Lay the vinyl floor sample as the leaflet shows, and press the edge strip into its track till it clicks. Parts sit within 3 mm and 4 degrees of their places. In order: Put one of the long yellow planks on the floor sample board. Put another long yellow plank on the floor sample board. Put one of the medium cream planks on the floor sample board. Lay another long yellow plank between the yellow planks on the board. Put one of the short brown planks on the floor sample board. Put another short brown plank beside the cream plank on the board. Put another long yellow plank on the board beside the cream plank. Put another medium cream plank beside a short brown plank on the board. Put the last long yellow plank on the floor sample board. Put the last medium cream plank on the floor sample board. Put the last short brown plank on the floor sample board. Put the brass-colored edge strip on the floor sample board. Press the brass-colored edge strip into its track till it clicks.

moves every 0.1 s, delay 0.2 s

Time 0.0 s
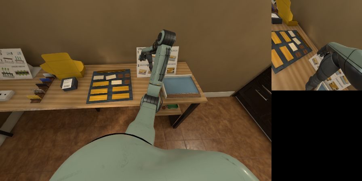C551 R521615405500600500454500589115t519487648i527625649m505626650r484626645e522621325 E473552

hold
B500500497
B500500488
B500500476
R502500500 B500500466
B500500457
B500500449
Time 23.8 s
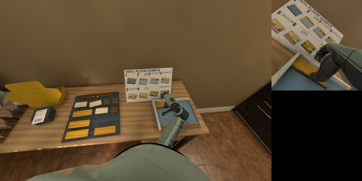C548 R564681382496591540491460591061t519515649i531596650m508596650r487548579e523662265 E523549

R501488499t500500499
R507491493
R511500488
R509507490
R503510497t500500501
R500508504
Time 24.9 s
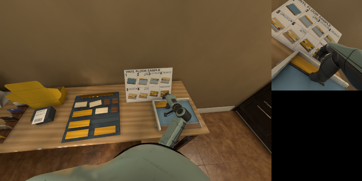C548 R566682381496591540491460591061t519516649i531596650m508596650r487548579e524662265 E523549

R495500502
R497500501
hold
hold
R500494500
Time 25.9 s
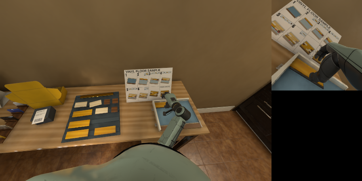C548 R565678380496591540491460591061t520516648i531596650m508596650r487548579e524662265 E523549

R500508504t500500501
R498503508
R497500507
R495500504
R494500502
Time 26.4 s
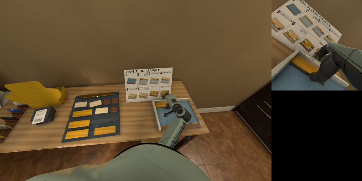C548 R567682381496591540491459591061t520515649i531596650m508596650r487548579e524662265 E523549

R494500502
R496499502
R497499502
R498500501
hold
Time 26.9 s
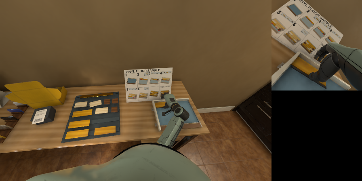C548 R564682382496591540491460591061t520516649i531596650m508596650r487548579e524662265 E523549

hold
R500499496
R501498493t500500499
R502500492
R501504493
R501505496
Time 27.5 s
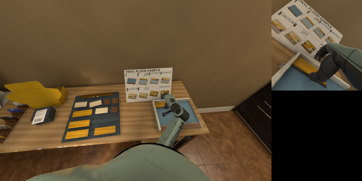C548 R564681380496591540491459591061t520516649i531596650m508596650r487548579e523662264 E523549

R501504499
Rt500500501
hold
hold
hold
R499501501
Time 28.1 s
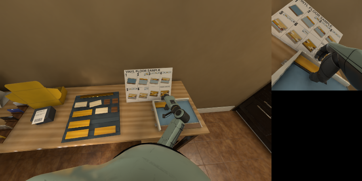C548 R564683379496591540491459591061t520516649i531596650m508596650r487548579e522663263 E523549

Rt499499500
R500499503
R500498505501501500500
R500498506
R500499506
R500499506500500500500
R499500505
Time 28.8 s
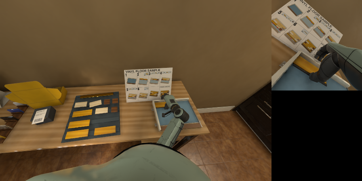C548 R564682380496591541492459591061t519516649i531596650m508596650r487548579e522662264 E523549

hold
Rt501501500
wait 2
Rt501502499
R500499500t501500499i500503500m500503500
R501493498t501496500i500506500m500506500
R501484496t501492500i500508500m500508500
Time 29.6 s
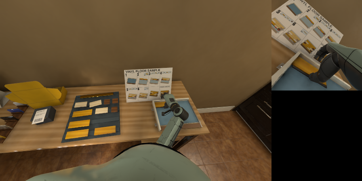C548 R564682382496591541492459591063t519514649i531596650m508596650r487548579e523662265 E523549

R500474496t500493500
R497467495
R483469491498500500500
R466476488
R456486485497499500500
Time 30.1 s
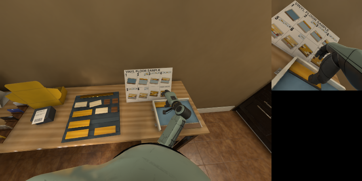C548 R564672380496591541492459591078t520508648i531604650m508605650r487548579e524662266 E523549

R453493483497499500500
R452497483497499500500
R452498483497499500500
R452499483496499500500
R452500482496499500500
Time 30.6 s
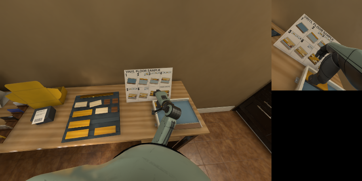C548 R541664372497593536491463593078t520507648i531605650m508605650r487548579e515664258 E523549

R453499482497499500500
R453499482497499500500
R453500481496499500500
R453500481496499500500
R453500481497499500500
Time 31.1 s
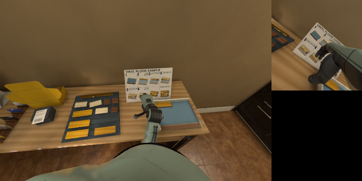C548 R515664362498595531490469595078t520507648i531605650m508605650r487548579e508665246 E523549

R454500480496499500500
R455501479496499501500
R456502479497499501500
R458502479497499500500
R460502478496499500500
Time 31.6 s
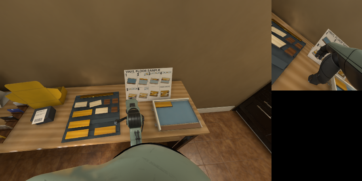C548 R490664350499597524489476596078t520507648i531605650m508605650r487548579e509665238 E523549

R460504477
R459505476497499501500
R460506475497498501500
R461507474497498501500
R462512474496499500500
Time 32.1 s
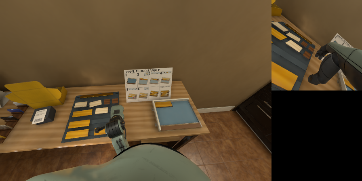C548 R467666337499598519488481597078t520507648i531605650m508605650r487548579e512665237 E523549

R463519475495499500500
R471524481494498501500
R484527490493499500500
R493523496493500500500
R498515499495500500500
